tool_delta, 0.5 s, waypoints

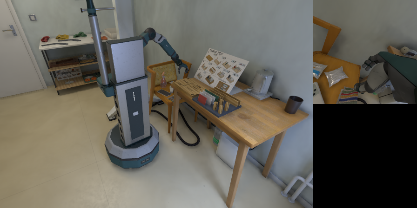R 267 743 1711, -5 97 24, 98 0 22, 54, tips 15 13 124, 24 81 125, 6 81 125. Base. Camera 1475, -1 56 83, 100 2 0

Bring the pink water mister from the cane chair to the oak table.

R501499500500500500500t500500500i500500500m500501500 B596500500
